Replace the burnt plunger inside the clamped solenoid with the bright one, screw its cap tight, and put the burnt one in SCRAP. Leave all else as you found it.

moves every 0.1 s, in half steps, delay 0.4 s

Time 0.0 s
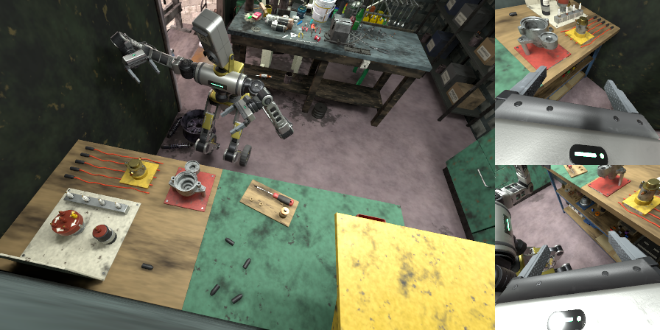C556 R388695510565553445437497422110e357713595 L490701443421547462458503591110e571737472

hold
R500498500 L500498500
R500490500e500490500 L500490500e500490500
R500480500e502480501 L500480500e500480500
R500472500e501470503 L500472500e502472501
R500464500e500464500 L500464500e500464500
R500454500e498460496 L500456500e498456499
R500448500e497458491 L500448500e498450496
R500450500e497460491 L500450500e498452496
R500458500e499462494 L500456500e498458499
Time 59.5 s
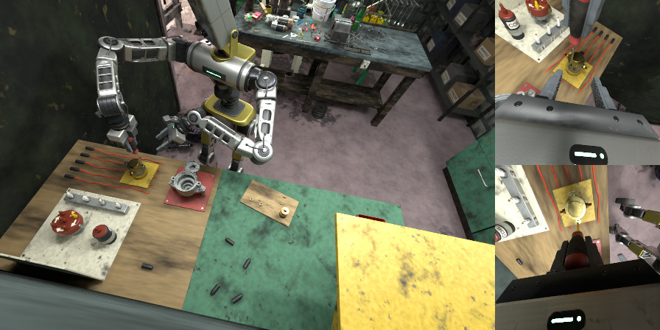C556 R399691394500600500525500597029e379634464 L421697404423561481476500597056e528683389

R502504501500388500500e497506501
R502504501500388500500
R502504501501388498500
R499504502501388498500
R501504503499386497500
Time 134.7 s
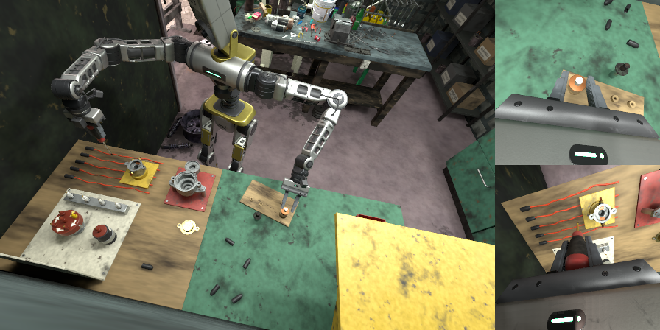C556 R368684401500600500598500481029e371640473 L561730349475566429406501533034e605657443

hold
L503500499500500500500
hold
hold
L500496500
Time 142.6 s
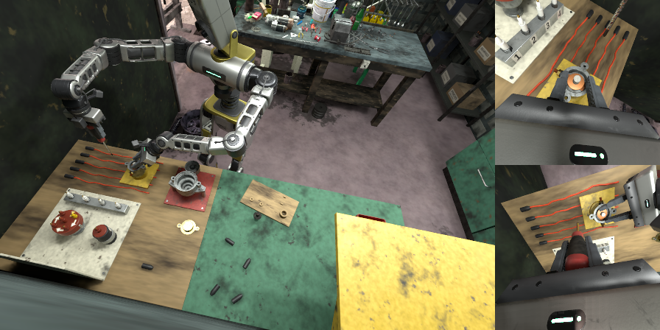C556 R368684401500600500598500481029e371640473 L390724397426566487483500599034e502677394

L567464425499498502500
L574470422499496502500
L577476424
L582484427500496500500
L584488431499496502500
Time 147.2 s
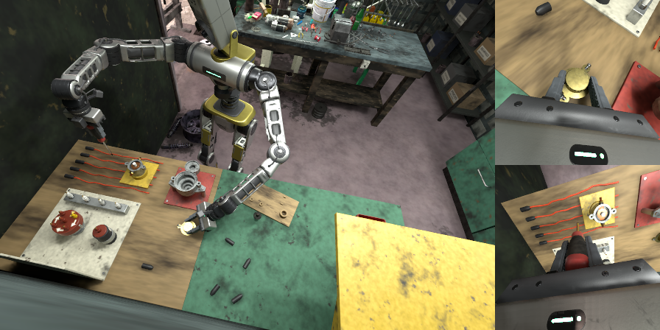C556 R368684401500600500598500481029e371640473 L455744332424561477471500596043e546686392

L500492500
L499478502
L497456505
L492438512
L486422522
L476414532500502500500e517432482
L467412543e508432484
L459418550
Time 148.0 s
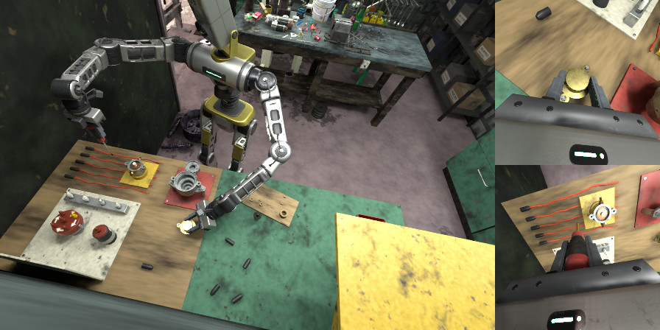C556 R368684401500600500598500481029e371640473 L455740333424561477471500596043e547683391

L451430556500502500500
L441442564
L433456571
L429468573502502501500
L425482573
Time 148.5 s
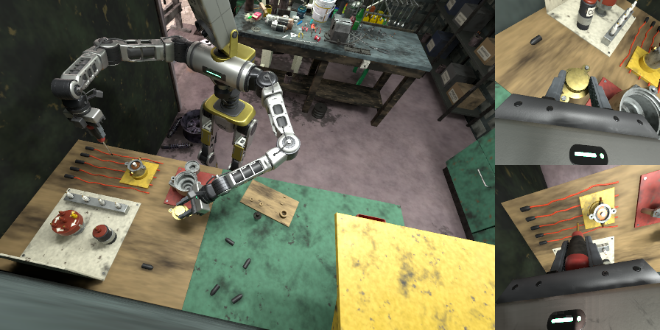C556 R368684401500600500598500481029e371640473 L448719342424561477471500596043e551667387

L422490573
L422502573e433514496
L421510572500502500500
L421518572
L422520570
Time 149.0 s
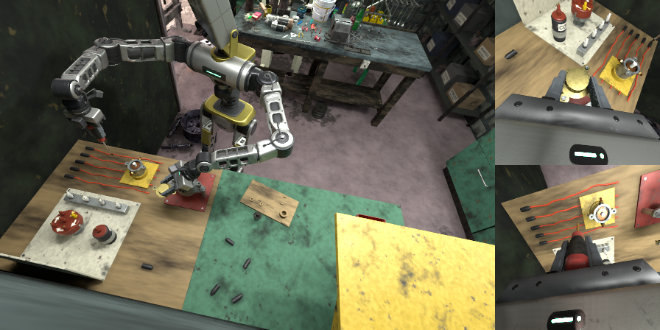C556 R368684401500600500598500481029e371640473 L430708360424561479473500596043e542661385

L420522569e420526516
L421524568502502501500
L423520564
L429516556500502500500
L446510541
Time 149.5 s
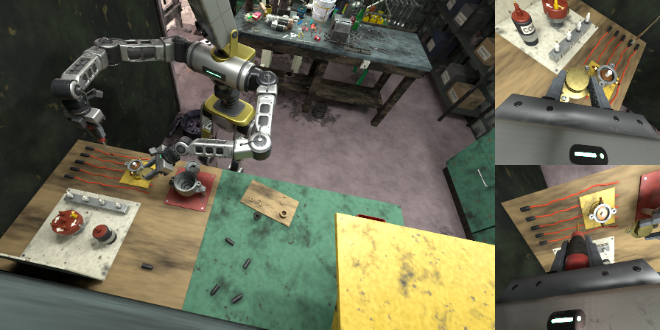C556 R368684401500600500598500481029e371640473 L409711379424561480474500597043e522667385

L465506527
L484502513
hold
L500498500
hold
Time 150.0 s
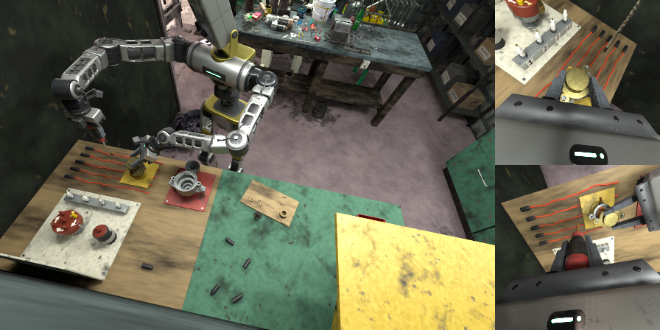C556 R368684401500600500598500481029e371640473 L390716394424562481475500597043e502673392

hold
L502504501
L502508501
L504514501
L506520502500498500500
L506522502
L503522502
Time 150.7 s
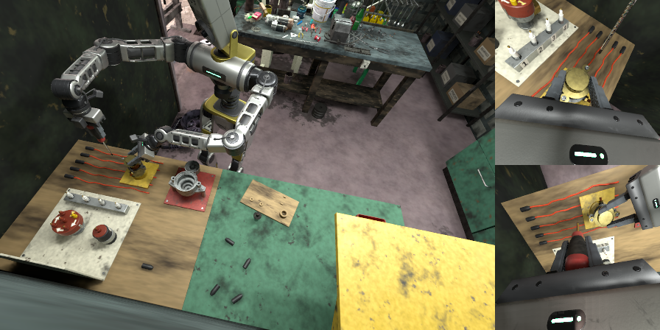C556 R368684401500600500598500481029e371640473 L388717396423561481475500597043e500674393

L503518499e499504502
L500516500
L498510499
L500508500
hold
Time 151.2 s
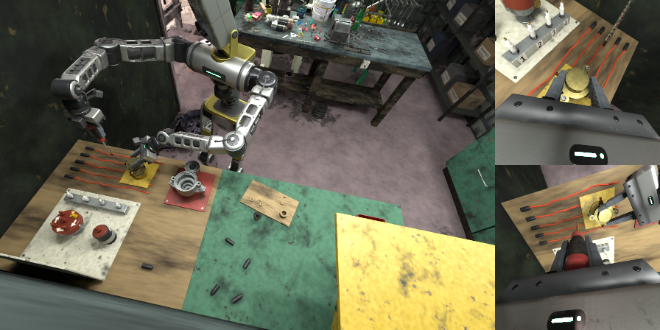C556 R368684401500600500598500481029e371640473 L389722396424562480475500597043e501677394

hold
L502502501
hold
hold
L500502500501500498519
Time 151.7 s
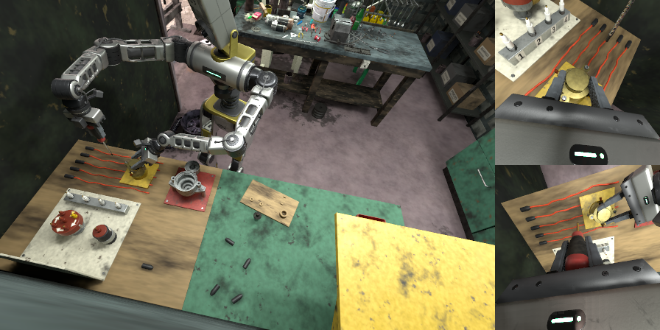C556 R368684401500600500598500481029e371640473 L389724396424561480475500597043e501678395

hold
hold
hold
L502496501
L508490503
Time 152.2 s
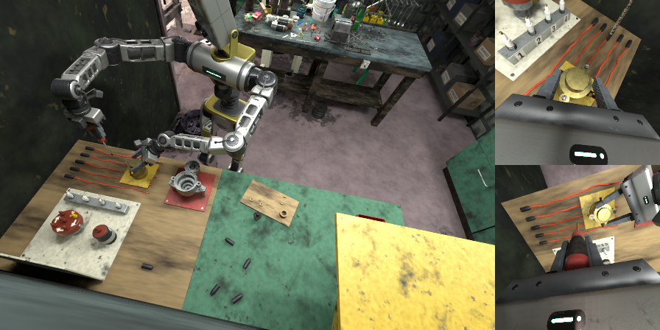C556 R368684401500600500598500481029e371640473 L389725396424562480475500597062e501678395

L518480505
L530468506
L541458511
L556450513
R503500499 L568442517e557468473
R508500498 L578438521
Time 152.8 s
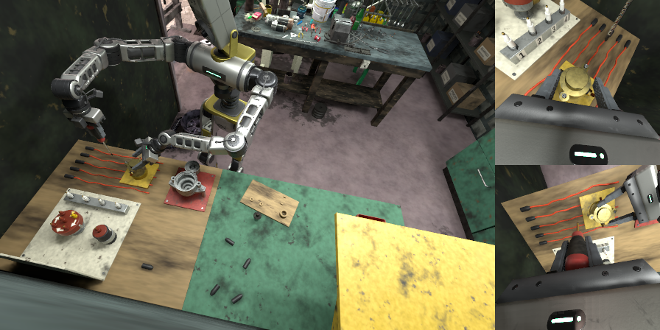C556 R368684401500600500598500481029e371640473 L391722397424562480475500597062e502677393

R521502494 L579438522
R532502492 L578440521
R540504491 L565450517
R544508488 L547464512
R539516488 L529478507
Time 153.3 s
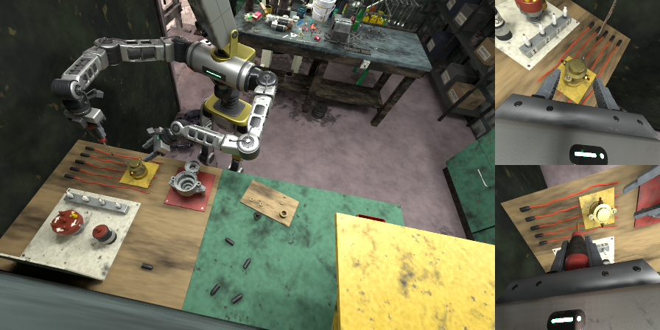C556 R368684401500600500598500481029e371640473 L406709401424561480475500597062e516671387

R527520492
R514520497
R506514499
R500508500 L500500500
hold
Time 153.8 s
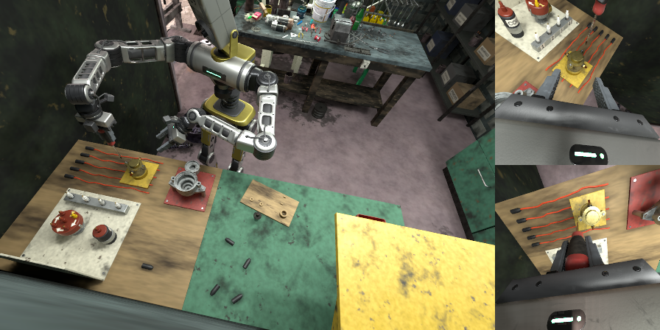C556 R378686399500600500598500481029e373641470 L421697405424562480475500597062e528665384

hold
R500500500
hold
hold
R500506500501498503500
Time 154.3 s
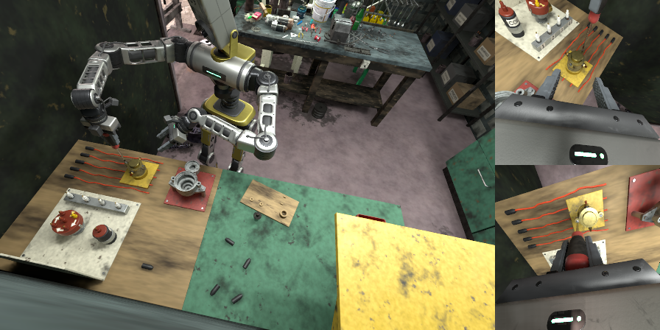C556 R380690398500600500598500481029e373642470 L422697405424562480475500597062e529665384

R500512500501496503500
R500516500500496500500
R499514502500502500500
R499510502500542500500e500496500
R499504502500584500500e499492504
R499504502500606500500
R499504502500610500500
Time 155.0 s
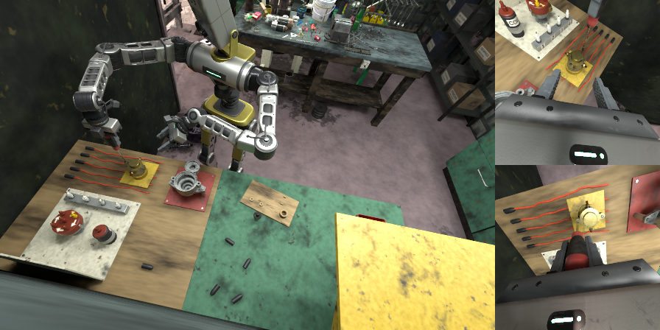C556 R380692398500600500599500483029e372643470 L422697405424562480475500597062e529665384

R499504502500612500500
R499504502500612500500
R499504502500612500500
R502504501500612500500
R502504501502612501500e503492499
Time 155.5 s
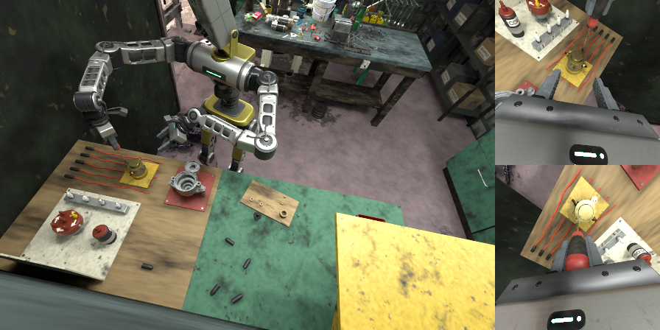C556 R380693398500600500557500418029e372642470 L422697405424562480475500597062e529665384

R502504501502612501500
R502504501500612500500
R501504503500610500500
R500504500500610500500e503490499
R500504500500612500500
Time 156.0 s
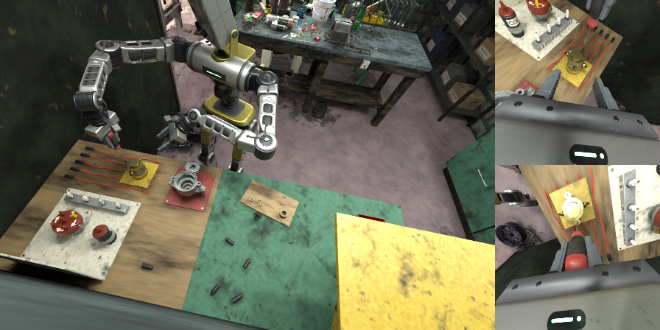C556 R380693399500600500461500408029e372641470 L422697405424562480475500597062e529665384

R502504501500612500500
R500504500500612500500
R500504500501612498500
R501504498501612498500
R501504498500612500500
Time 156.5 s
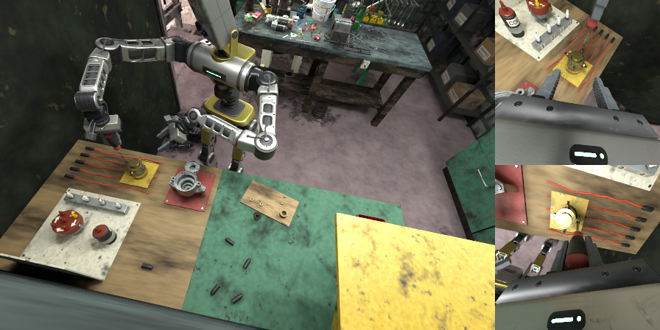C556 R381693399499600499401499484029e373639471 L422697405424562480475500597062e529665384

R501504498500612500500e505488496
R500504500500612500500
R500504500500612500500
R500504500500610500500
R498504499500610500500
